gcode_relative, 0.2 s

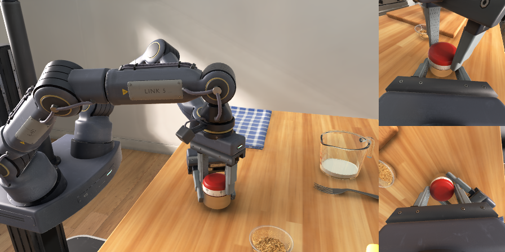R 629 -188 977, 0 0 -100, -91 42 0, 61. L 628 -183 940, 38 -83 -41, -91 -42 0, 61. Camera 763 -754 1366, -30 87 -40, 95 31 -3

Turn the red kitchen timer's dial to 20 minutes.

T1 G91 G1 X0.7 Y0.4 Z0.1 A0.1 B0.1 C-17.1 S48.0
T2 G91 G1 X0.0 Y0.0 Z0.0 A0.0 B0.0 C0.0 S48.0
